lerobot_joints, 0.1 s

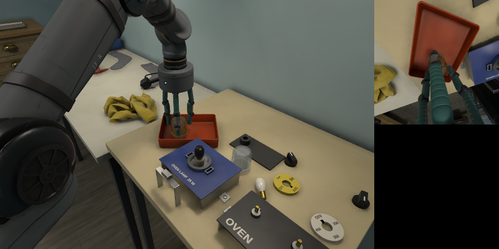R joints -30 0 52 74 -17 62 -5, 593 312 48, 1 0 -100, 32 -95 0, 63. Torso joints 777. Camera 235 -182 474, 51 64 -58, 77 -63 -2
{"j1.pos": -30.2, "j2.pos": -0.1, "j3.pos": 52.3, "j4.pos": 73.8, "j5.pos": -16.9, "j6.pos": 62.4, "j7.pos": -5.1, "grip.pos": 49, "t1.pos": 777.5}

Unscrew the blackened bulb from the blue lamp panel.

{"j1.pos": -31.6, "j2.pos": 1.7, "j3.pos": 50.2, "j4.pos": 73.0, "j5.pos": -17.9, "j6.pos": 65.8, "j7.pos": 6.0, "grip.pos": 49, "t1.pos": 777.6}
